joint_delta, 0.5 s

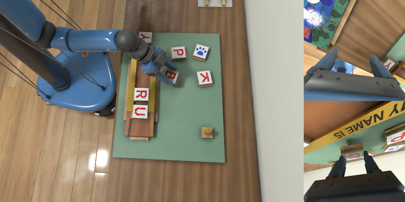R joints 28 -1 107 -6 -63 9, 508 -470 915, 55 -41 -72, 59 81 0, 51. L joints -31 26 91 0 -111 -148, 527 -51 973, 10 -7 -99, 1 -100 7, 94. Torso joints 726. Base. Camera 370 -814 1733, 5 31 -95, 96 -29 -5

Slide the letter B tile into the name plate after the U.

R762496534761432138490 B500500500
